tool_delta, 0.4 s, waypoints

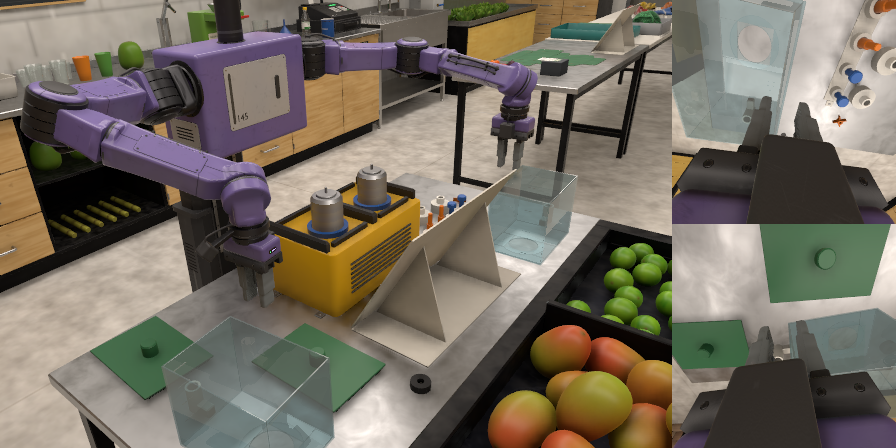R -166 552 823, 0 100 1, 83 0 -56, 30. L 429 513 1336, 0 100 0, -78 0 62, 30. Base. Camera 718, -2 45 89, 100 4 0

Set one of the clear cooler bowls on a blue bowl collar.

R500500500 L499500594500500501501 B500500500
